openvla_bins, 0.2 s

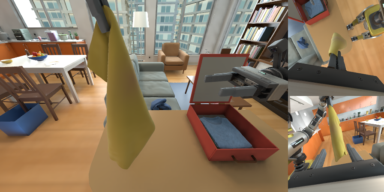R 197 -31 284, -100 7 5, 0 -56 83, 65. L -76 -144 210, 25 80 54, -57 58 -58, 3. Base. Head 0 34. Camera 543, 0 -83 -56

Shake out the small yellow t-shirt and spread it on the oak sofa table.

128 128 128 128 128 128 152 129 128 129 135 151 144 0 128 128 128 128 128
